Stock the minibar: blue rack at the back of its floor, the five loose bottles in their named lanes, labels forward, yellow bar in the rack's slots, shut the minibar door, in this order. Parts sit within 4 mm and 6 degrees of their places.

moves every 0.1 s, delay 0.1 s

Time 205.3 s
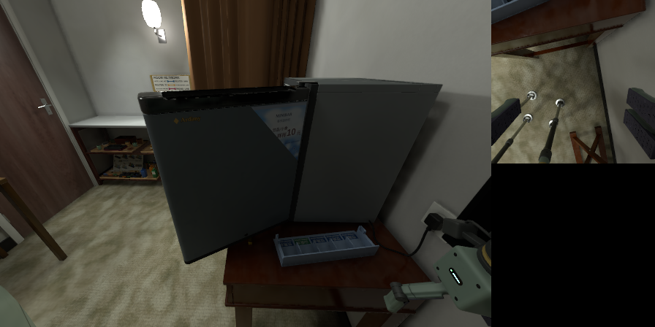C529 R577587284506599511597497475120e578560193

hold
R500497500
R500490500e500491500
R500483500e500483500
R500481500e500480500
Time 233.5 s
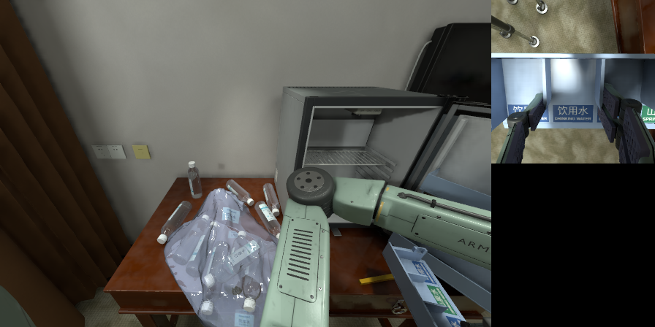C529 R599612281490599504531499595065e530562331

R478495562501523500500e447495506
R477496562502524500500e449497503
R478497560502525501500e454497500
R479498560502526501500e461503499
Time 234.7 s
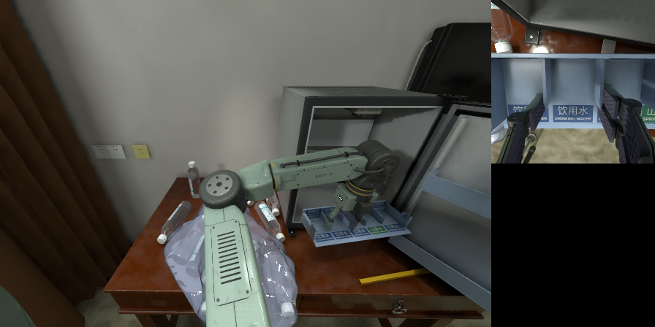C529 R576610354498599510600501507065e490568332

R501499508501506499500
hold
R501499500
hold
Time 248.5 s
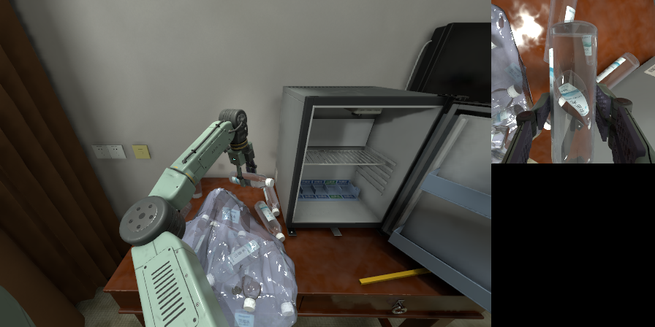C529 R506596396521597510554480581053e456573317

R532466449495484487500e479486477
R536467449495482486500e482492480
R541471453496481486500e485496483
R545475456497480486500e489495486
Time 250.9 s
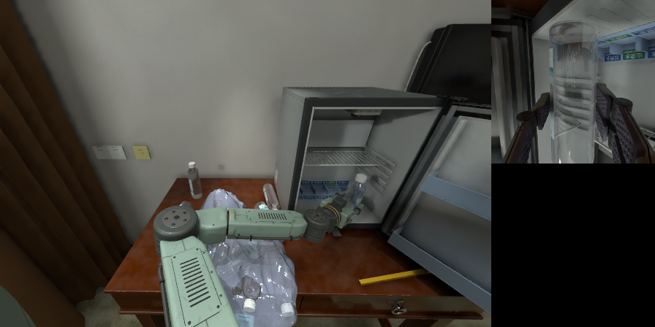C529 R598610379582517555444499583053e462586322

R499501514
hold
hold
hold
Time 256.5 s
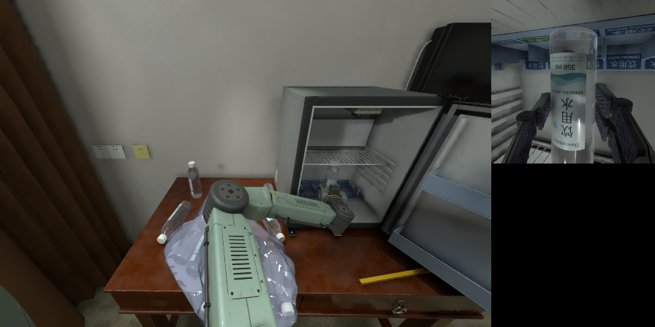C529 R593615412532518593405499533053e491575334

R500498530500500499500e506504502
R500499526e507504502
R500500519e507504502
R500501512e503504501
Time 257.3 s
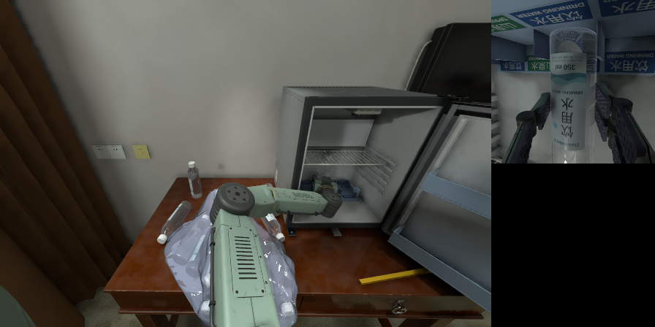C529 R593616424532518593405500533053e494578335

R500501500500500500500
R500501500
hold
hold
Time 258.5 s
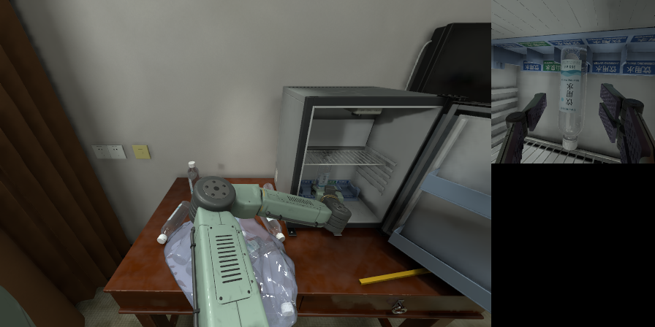C529 R584612395529531590404507528068e480567329

R478491439480495498500e478474483
R473491441478495497500e471492483
R464492450479495497500e461503480
R454494459480495497500e454501472
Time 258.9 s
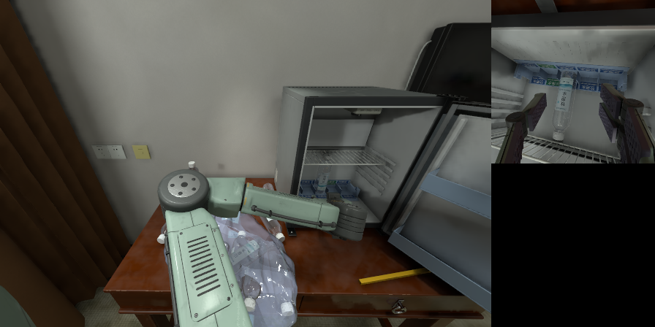C529 R574609373526553581403517519068e471561324

R445496470481494497500e450501464
R439498481482494497500e446506456
R436500494483495497500e449513453
R438501506483495496500e457516456
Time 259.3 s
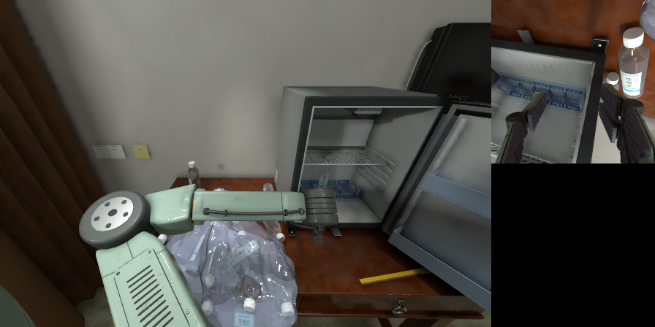C529 R550607361522572566403525505068e450563308

R443503521482495495500e472517469
R452506534481495494500e488516488
R464513543479494493500
R477520544478494492500
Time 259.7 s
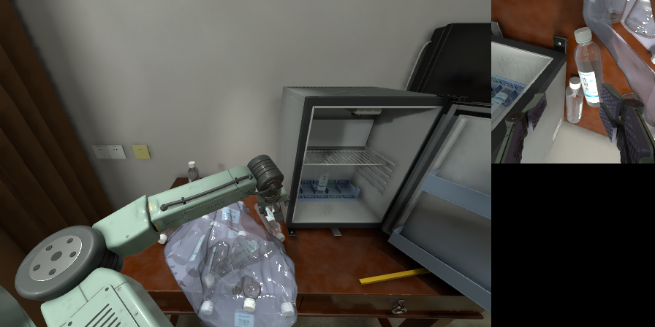C529 R526609372525586545406532490068e437571295

R488530531478494491500
R493536517479494491500
R496531507485496494500e508518512
R499523501492498497500e503509504
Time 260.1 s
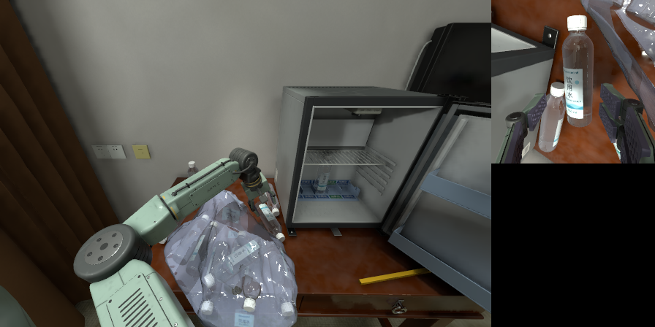C529 R521622384534592517412538471068e442581304

R500512498497499499500e500505500
hold
R500499500
hold
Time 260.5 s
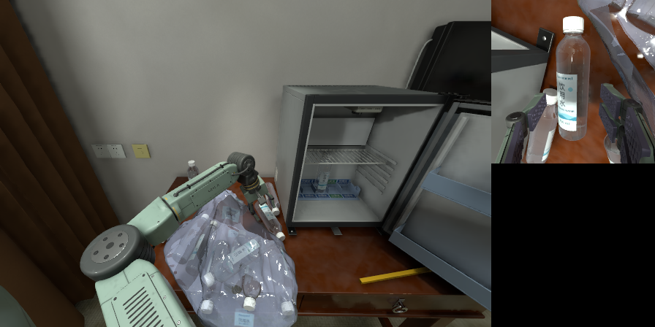C529 R521626383536592513413538468068e443583306

R501501501
R502506501
R504513501
R507520502
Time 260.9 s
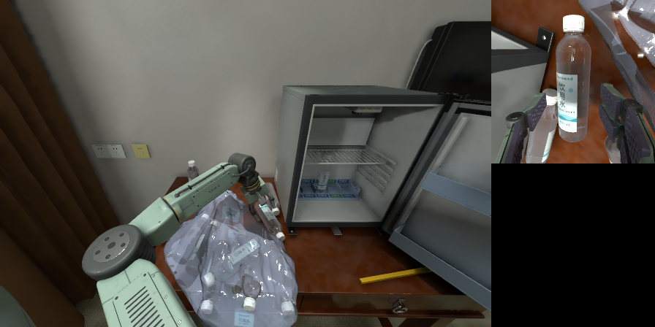C529 R522628384536592514413538468068e443584306

R509524503
R509523503
R508519502e503505504
R504511502
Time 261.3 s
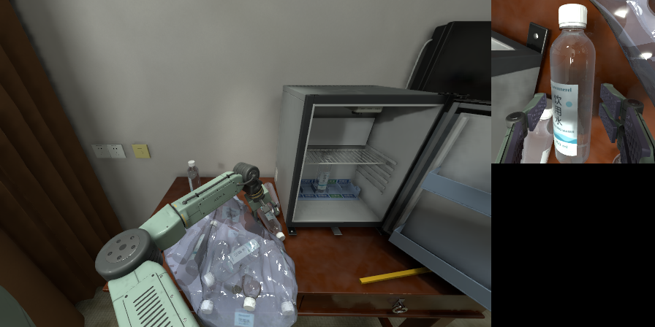C529 R525637385536592513413538468068e445588308

R502505501
hold
R500501500
R500500500500500500478
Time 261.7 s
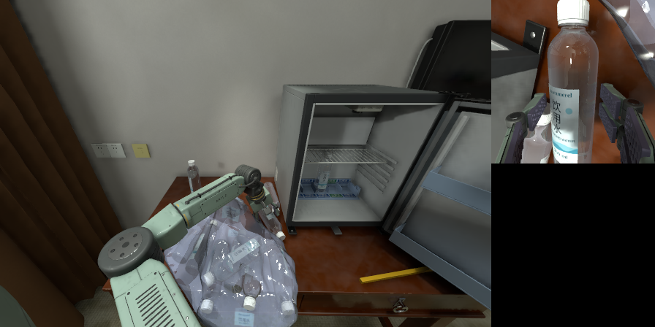C529 R526639385536592514413538468068e445588309

hold
hold
hold
hold
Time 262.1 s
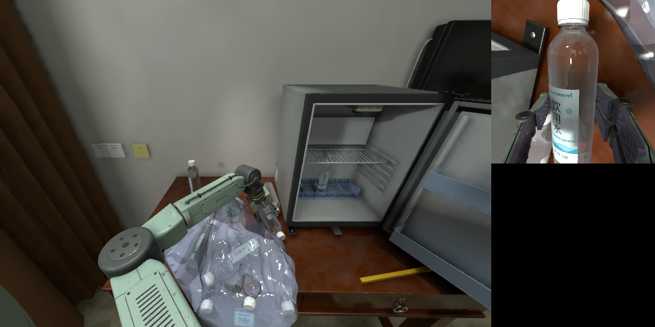C529 R526639385536592514413538468053e445588309

hold
hold
R499496500500500500493
R498489499500500500504
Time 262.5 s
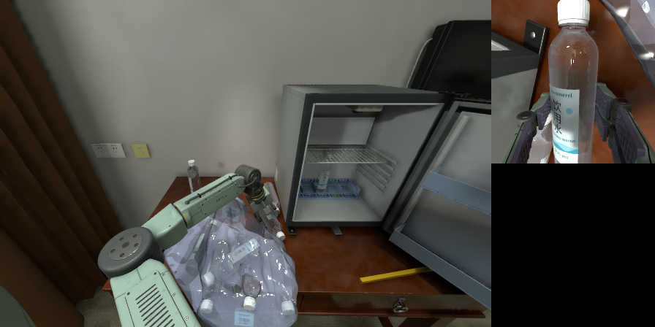C529 R526639385536592514413538468052e445588309

R496477498
R494468498
R494469498
R495476499e498487497
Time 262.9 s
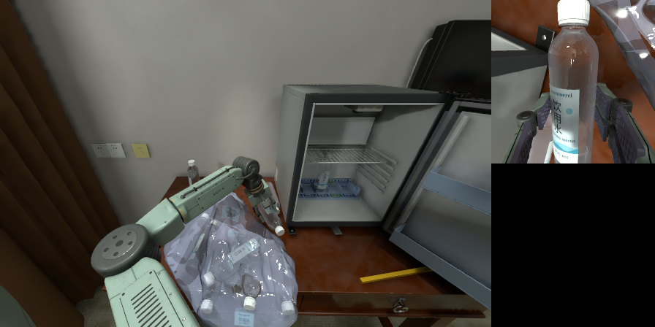C529 R524628384536592514413538468052e445585308

R498487499
hold
hold
hold
R500493497500503502500
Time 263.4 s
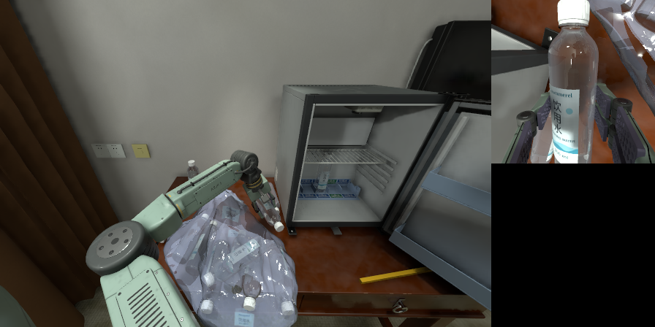C529 R523625384536592513413538468052e444582307

R500486494500507506500
R501476488500513512500
R501471482500518516500
R501469477500521518500e515463506
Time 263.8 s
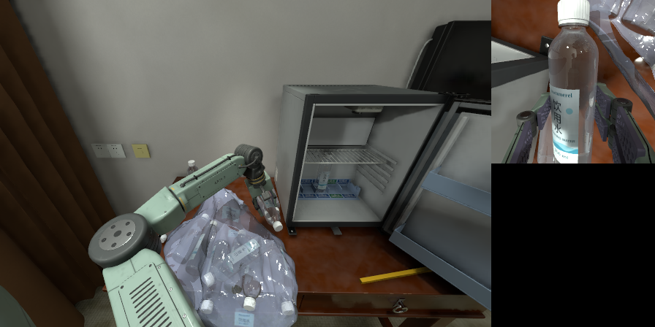C529 R523619381528595510407530478052e447576309

R500471473500523518500e514464503
R498477470499523518500e513469501
R497483468498523519500e512474500
R497489468498524519500e510479500
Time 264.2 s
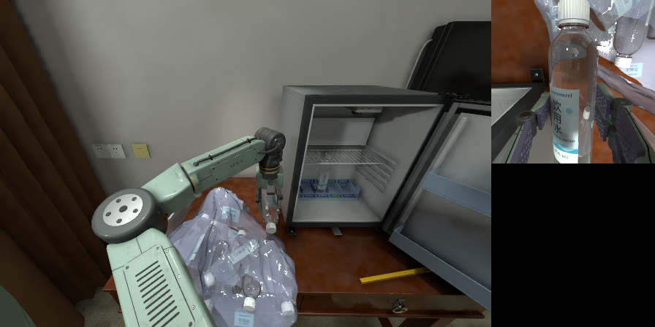C529 R523608370504600505401503510052e452562311

R498496469498524518500e509482500
R501502471498524517500e511485502
R506506474498524516500e514488505
R514509480499525516500e521490511
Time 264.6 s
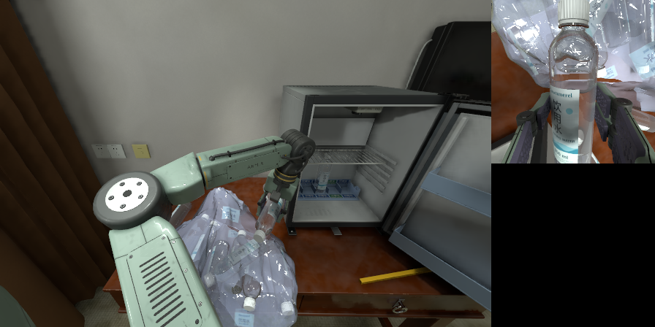C529 R523606357478597506414478545052e457554311

R521511487499525516500e529492517
R530513494499525515500e538495522
R537514501500525514500e544498524
R544513507500526513500e552501525
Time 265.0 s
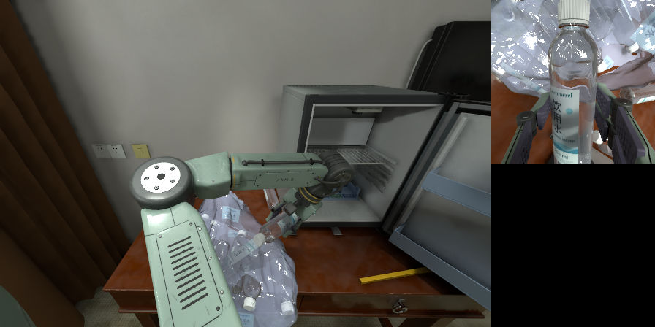C529 R534612351457588519450460577052e475550321

R548510511499526513500e554502522
R552508513499526513500e557503518
R554505516499526512500e556503513
R553500517499526512500e552502508
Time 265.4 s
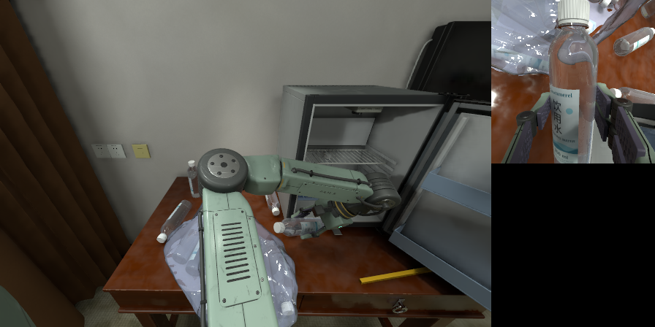C529 R552616355451580534487455588052e494551327

R551496517498527513500e549500503
R546493516499526514500e544498499
R539490516500524516500e538496496
R530487515502522518500
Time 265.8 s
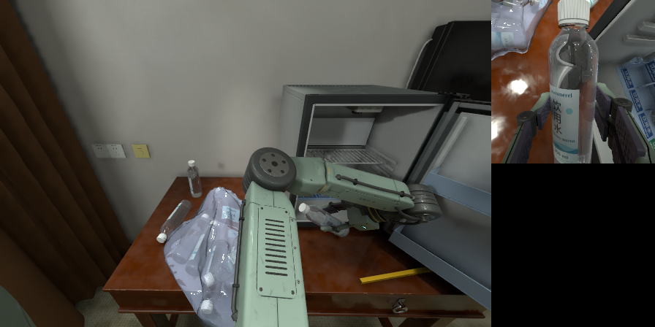C529 R574616362451571551531460586052e516552329

R520486514505519520500
R510486514508516523500
R501488513509513524500
R493490512510510525500e517493492
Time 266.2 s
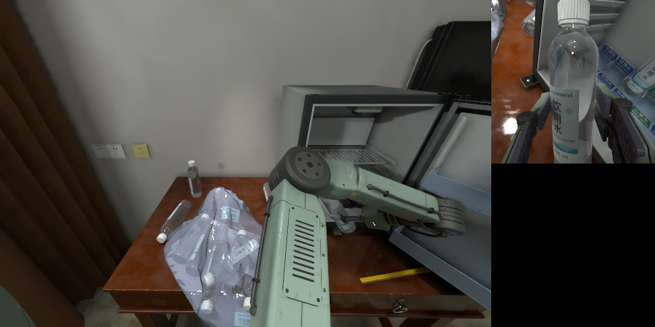C529 R584610368449551569566471570052e530550326

R487491512512507526500e516495493
R484493513512505524500e513498495
R481496515511504523500e512498495
R483498513508502518500e510498496
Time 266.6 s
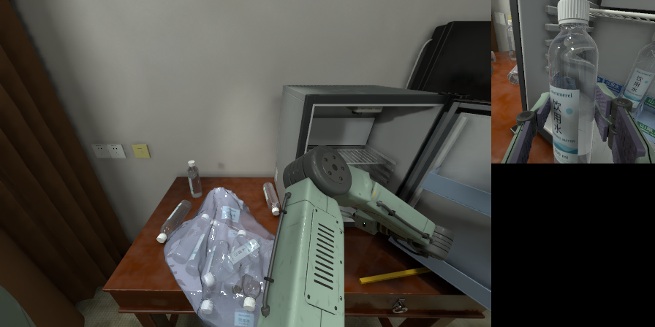C529 R580607374445518582581489557052e536548324

R488499509505501511500e506499498
R495499504502500505500e503500499
hold
hold
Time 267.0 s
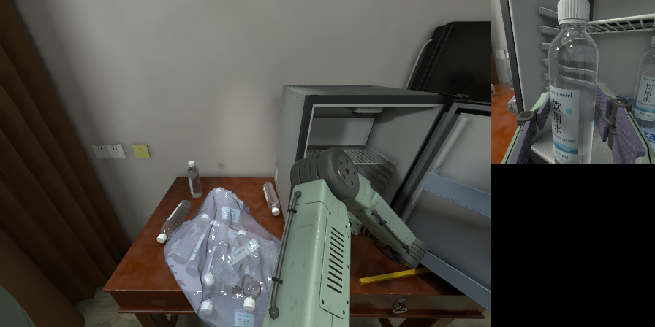C529 R574607378445500584584500555052e540548322

hold
R494502508
R488505518e487508508
R482506530e476518516
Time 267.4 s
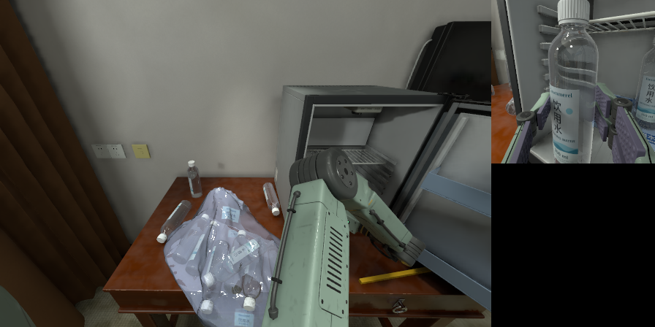C529 R573607381445500583583500555052e539548323

R480506538e474519516
R483504542501499500500e481517512
R490502540e486518510
R495500537e491516508
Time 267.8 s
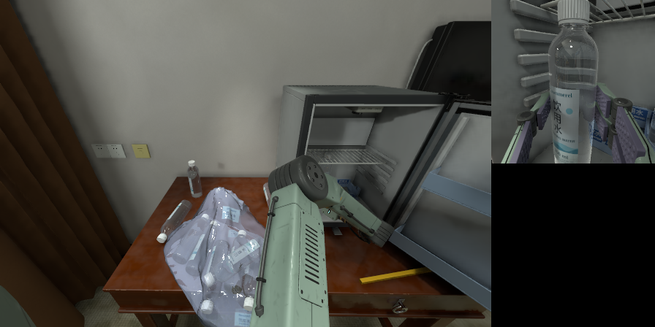C529 R565610397444500583583500556052e530555329

R498499533e493515506
R499499531e495517506
R500500529
R501499529
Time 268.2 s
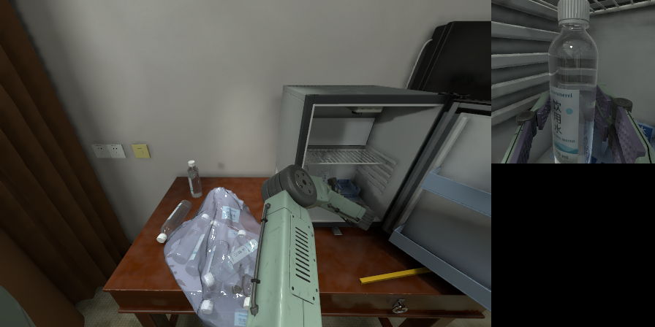C529 R564610411443500582582500557052e527563332

R501498527
R501500523
R501502517
R501502510
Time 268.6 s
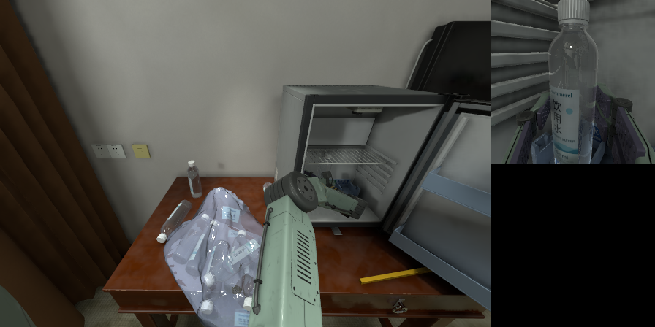C529 R564611422443500582582500557052e528568333

R501501504e499505501
R501501501e499504501
R501502500500500500510e500504501
R501502500500500500507
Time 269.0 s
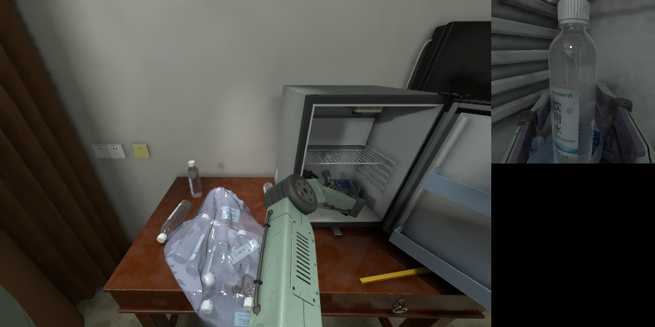C529 R564611424444500583583500556052e529570333

hold
R500500500
hold
hold
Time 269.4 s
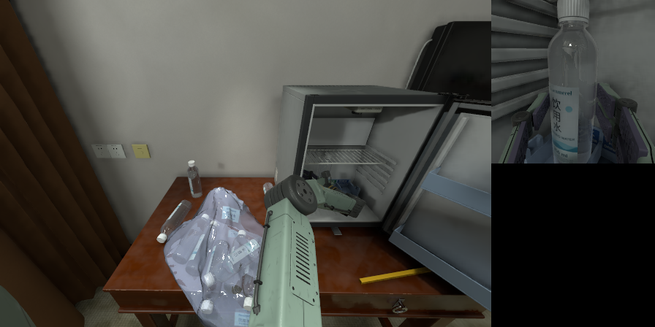C529 R565611424444500583583500556060e529571334

hold
hold
hold
R503500496
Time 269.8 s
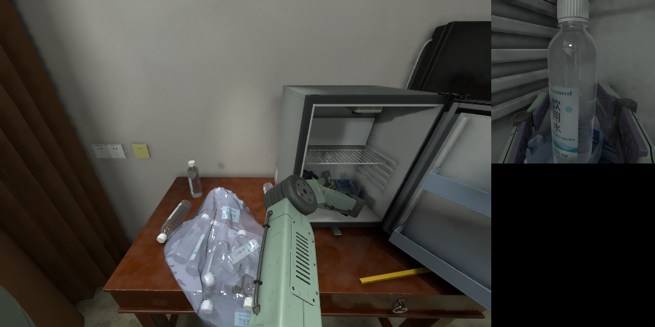C529 R565611424444500583583500556060e529571334

R507500489500500500504
R512501478498501499500
R516501466496503497500
R515502453492505495500
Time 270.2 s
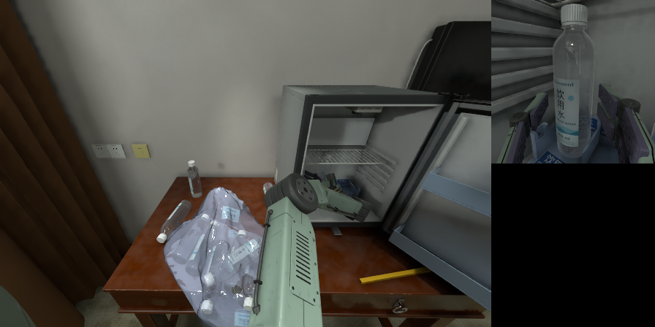C529 R569612415446503584584500554064e528568333

R512504443488507493500e481476497
R506506439486508492500e474475496
R500506437484509491500e467478496
R490506438482511490500e454480495
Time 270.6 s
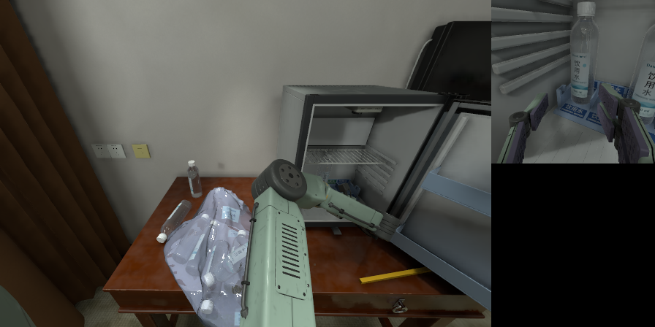C529 R573614392457523587590500544064e520560332

R479505441481512489500e441481491
R464503449480512489500e425481483
R454500459480512489500e409488474
R449497472482512490500e399511468
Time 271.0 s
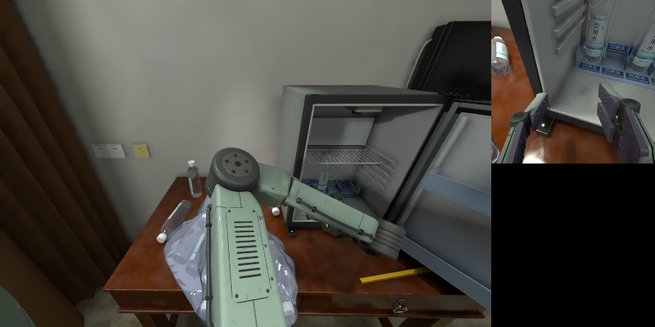C529 R558615366483556581597494525064e484550325

R448495483484510492500e401542466
R446493496485510492500e408559457
R444491509485510492500e422550446
R447492525484509491500
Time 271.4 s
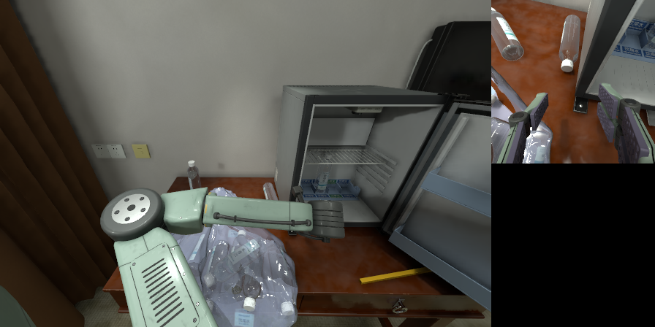C529 R539613362500572569598487513064e453565312

R458496540484508491500
R473504552484507491500
R484510560485506492500
R494516562487505492500
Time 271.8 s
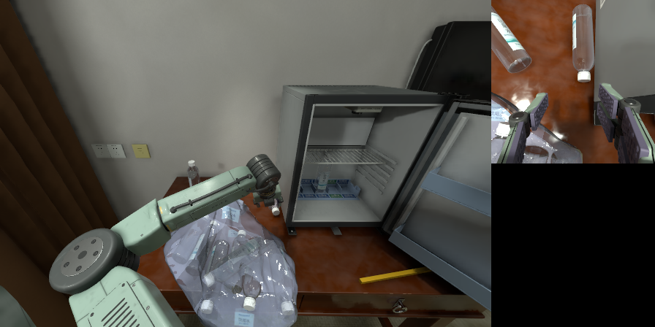C529 R523612381518586548597476506064e439578300

R501520563488504493500e532513536
R505522561488503493500e540510540
R508522555488502493500
R508520543491502495500
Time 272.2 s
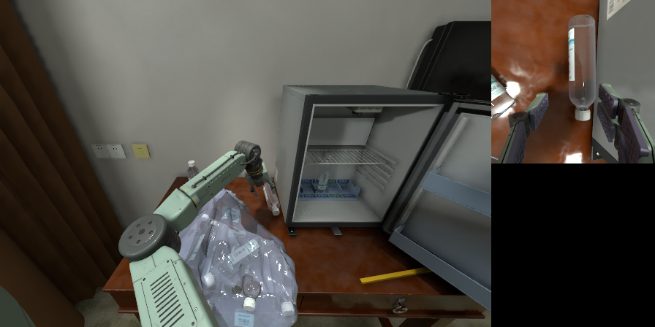C529 R523623411533591526593464506064e458587319

R506516529494501497500
R504507516497500498500
R502502505500500500500
hold
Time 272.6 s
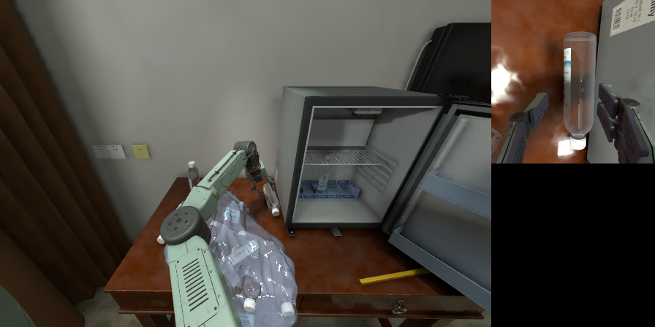C529 R525627419537591519592461508064e467589326

hold
R501501500
R505508502
R509515504
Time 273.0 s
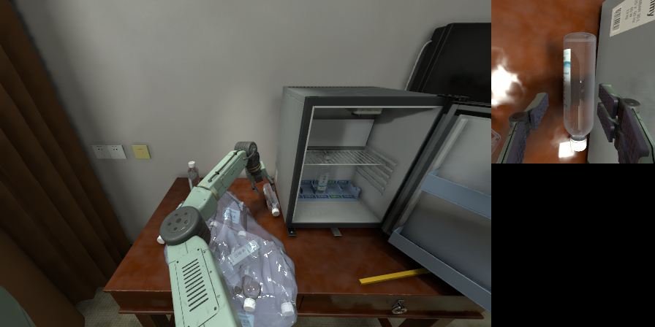C529 R525628419536591521592462507064e467589326

R510519505500499500500
R510519504
R507514503
R503509502
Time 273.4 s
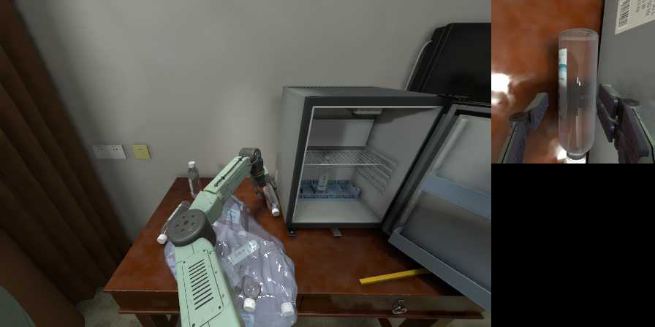C529 R530636421536591521592462508064e471594327

R498503501
R495500500
R492498499
R492498499
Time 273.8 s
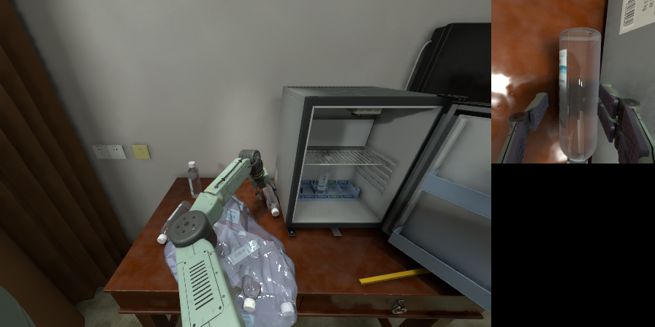C529 R529636422536591521592461508064e470594327

R493499499
R494500499
R497500500
R499501500
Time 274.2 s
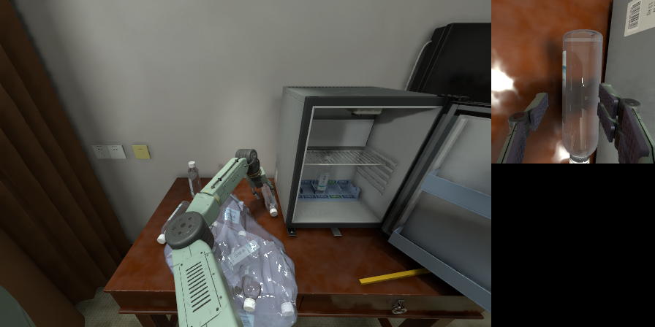C529 R526636421536591521592461508064e469594326

hold
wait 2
R502500500
R504499500
R507501499e502497502
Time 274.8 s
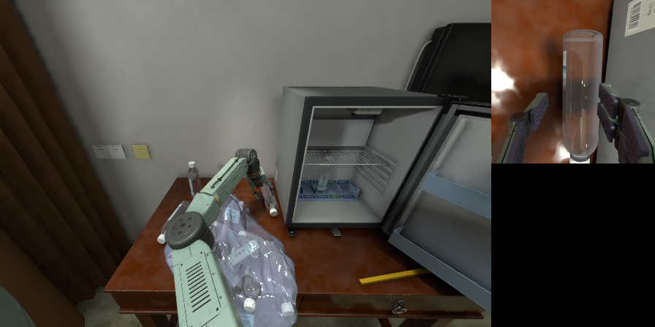C529 R526636421536591521592461508064e469594326

R509504499500501500500e503498502
R509509501
R508513502
R505512502
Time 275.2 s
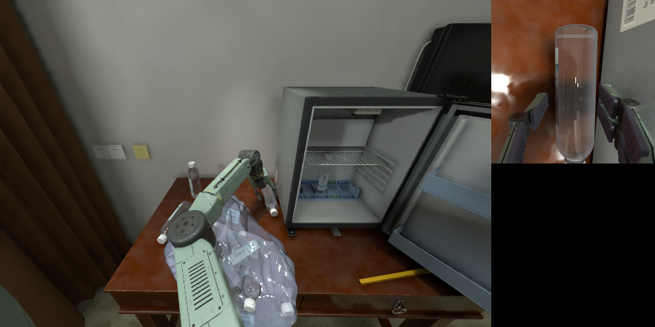C529 R530638421536591520592462507064e471595327

R503506501
R501501501
R500500500
hold
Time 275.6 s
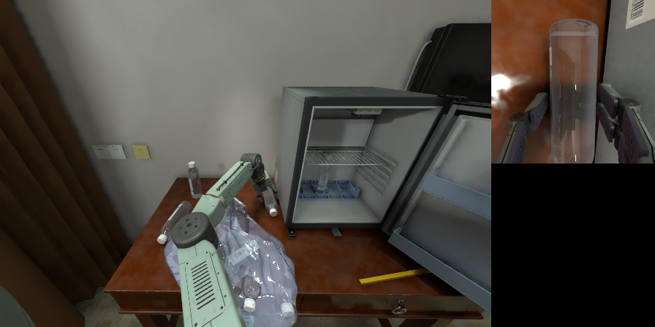C529 R531641422536591520592462507064e471596327

R500500500500500500482
R500500500
hold
hold
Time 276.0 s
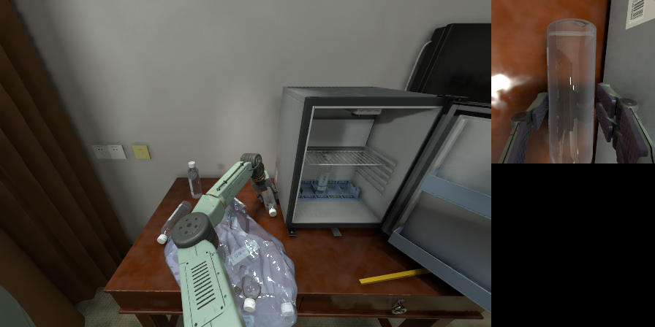C529 R531641422536591520592462507054e471596327

hold
hold
R500499500
R499495500
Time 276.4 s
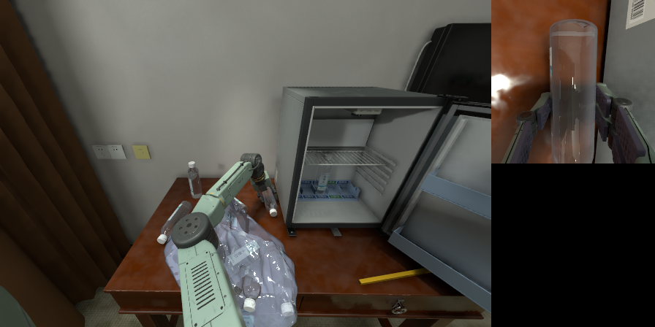C529 R531641422536591520592462507052e471596327

R498489499500500500504
R496477498
R494468497
R494468496e496482500
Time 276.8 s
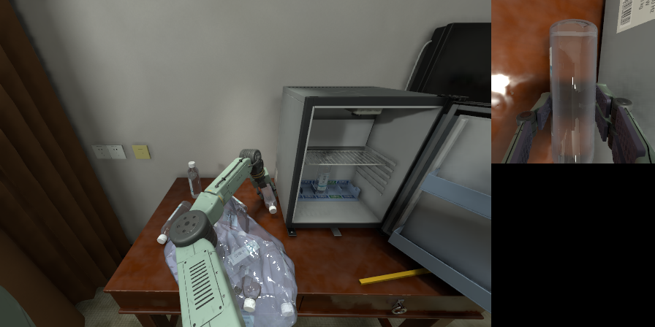C529 R529633421536591520592462507052e470592327

R496476497
R498487499
R499495500
hold
